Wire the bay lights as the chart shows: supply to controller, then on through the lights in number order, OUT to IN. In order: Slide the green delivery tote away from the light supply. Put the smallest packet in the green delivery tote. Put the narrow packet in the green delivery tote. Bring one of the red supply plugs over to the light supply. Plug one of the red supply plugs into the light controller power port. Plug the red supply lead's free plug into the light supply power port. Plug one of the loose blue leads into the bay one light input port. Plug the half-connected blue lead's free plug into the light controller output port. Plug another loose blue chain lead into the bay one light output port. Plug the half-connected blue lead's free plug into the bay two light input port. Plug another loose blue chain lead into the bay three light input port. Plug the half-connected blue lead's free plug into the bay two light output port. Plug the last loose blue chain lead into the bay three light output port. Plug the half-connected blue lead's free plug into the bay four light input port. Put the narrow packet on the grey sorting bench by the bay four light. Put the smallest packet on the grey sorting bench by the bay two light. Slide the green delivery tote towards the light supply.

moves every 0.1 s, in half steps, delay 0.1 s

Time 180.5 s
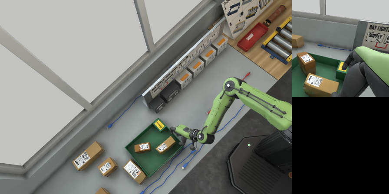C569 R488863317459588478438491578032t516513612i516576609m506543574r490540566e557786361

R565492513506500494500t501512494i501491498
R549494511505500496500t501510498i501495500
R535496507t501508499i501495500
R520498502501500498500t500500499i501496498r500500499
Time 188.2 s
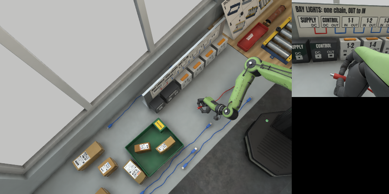C569 R519883367441581499475483595000t518535606i520556608m507543567r490541559e594832402

R464462521501538505500m500500497r500501498
R471468522501538503500
R477476523500538500500m500501498r500501498
R482488522498534499500
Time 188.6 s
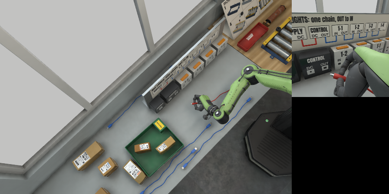C569 R512877372441580515502483598000t518535606i520556608m507544564r490542557e590836393

R489496519497528498500
R494500515499520497500m500501499r500501499
R499500509499512497500
R501500503500506500500
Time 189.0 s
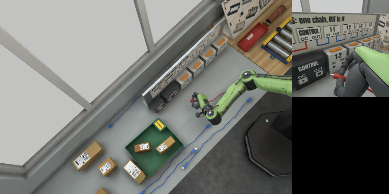C569 R510877375446581523517484597000t518535606i520556608m507545563r490543555e587837387

hold
hold
B503500499
B510500495
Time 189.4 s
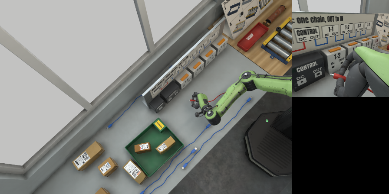C569 R510876375446581523518484597000t518535606i520556608m507545563r490543555e587838387

B522500489
B535499482
B546499477
R497502498 B554499474
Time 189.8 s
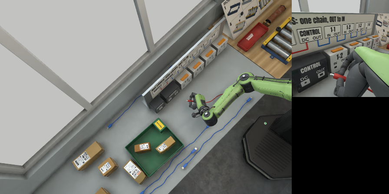C569 R504876374447581525522484596000t518535606i520556608m507545563r490543555e581838382

B561499472
B566498468
B569498465
B569498466
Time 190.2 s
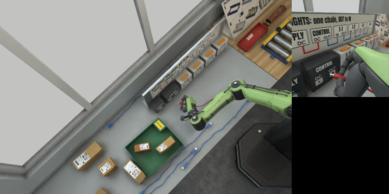C569 R490876371449581530530484594000t518535606i520556608m507545563r490543555e568837372

B567498468
B563498469
B556498473
B548499477
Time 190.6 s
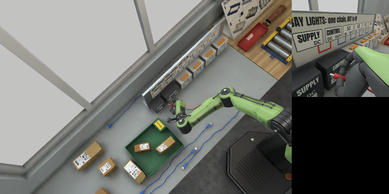C569 R476877369452581535539484591000t518535606i520556608m507545563r490543555e554837363

B538499483
B527499488
Rt502509495 B515500493
hold
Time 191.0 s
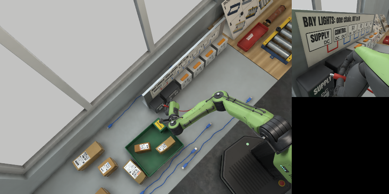C569 R469877368454581537542484589000t518535606i520556608m507545563r490543555e547837360

R504498500
hold
hold
hold
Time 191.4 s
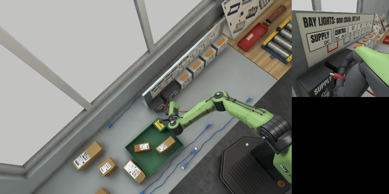C569 R470876368454581536542484589000t519535606i520556608m507545563r490543555e547838360

R497510498497508498500
R495522497490516497500
R491534495485524494500
R488540493484530492500
